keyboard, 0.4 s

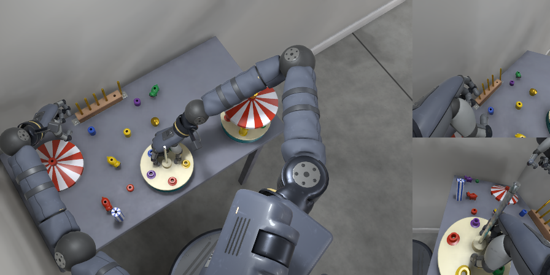R -69 1356 424, 5 94 -34, -99 0 -15, 26, tips 14 18 124, 15 75 125, 6 43 74, -10 41 65, -21 40 59. L -344 1228 497, 45 89 6, 13 0 -99, 25, tips 16 -19 107, 17 -75 107, 6 -43 74, -10 -40 66, -21 -39 59. Base. Camera 2216, 4 94 35, 100 -4 0

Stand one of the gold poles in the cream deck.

R> a3 r30 w14 k1 e4 x16 thumb 0 12 0 index 0 -11 0 ring 0 -1 1 little 0 0 1 L> x1
